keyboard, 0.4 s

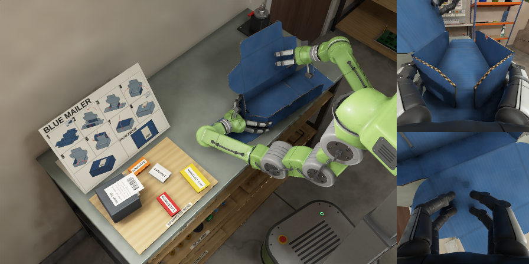R 328 1170 1133, -67 61 43, -73 -42 -53, 26, tips 18 -21 146, 18 21 146, -18 21 146, -18 -20 146. L 229 1298 965, 79 17 58, 59 5 -81, 126, tips 19 82 141, 18 -81 140, -18 -82 140, -18 87 137. Base. Camera 1338, 0 83 55, 100 0 0

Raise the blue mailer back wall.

R> d1 f5 w11 x1 ring 0 -1 0 L> index 0 2 0 ring 0 1 0
